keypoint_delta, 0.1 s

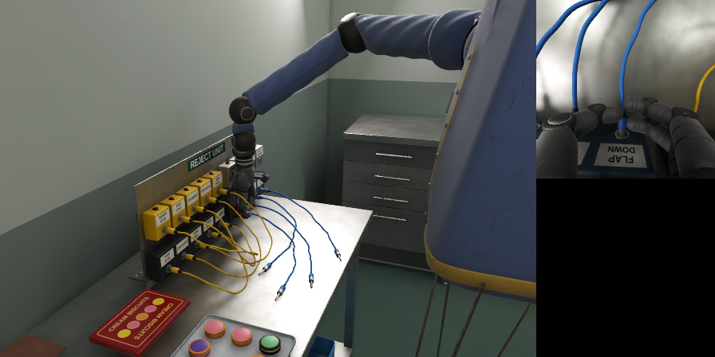R -91 641 1391, -2 100 0, -38 -1 -92, 2, tips 0 -15 159, 15 6 160, -15 12 160. Base. Camera 689, -1 35 94, 100 2 0

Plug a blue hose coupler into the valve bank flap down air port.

R501500499498499495502499504t500506497i500495497m500495498 B500500500
